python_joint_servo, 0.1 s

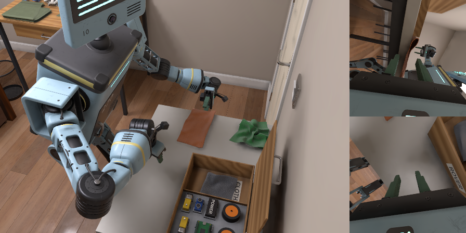R joints 109 49 -103 141 70 -68 25, 321 -130 116, 8 24 -97, 94 -34 0, 40. L joints 38 32 -4 53 118 -106 -20, 424 313 2, 0 -100 0, -1 0 100, 44. Torso joints 437. Base. Camera 642 -878 1096, -22 69 -69, 96 29 -2
right.servo_j([1.900, 0.860, -1.796, 2.467, 1.213, -1.194, 0.429])
right.gripper.move(0.040)
left.servo_j([0.667, 0.551, -0.070, 0.918, 2.065, -1.842, -0.346])
left.gripper.move(0.044)
torso.move(0.437)
base.move(0.000, 0.000, 0.000)

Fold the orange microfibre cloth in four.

right.servo_j([1.901, 0.859, -1.796, 2.467, 1.213, -1.195, 0.430])
left.servo_j([0.664, 0.551, -0.069, 0.923, 2.066, -1.840, -0.344])
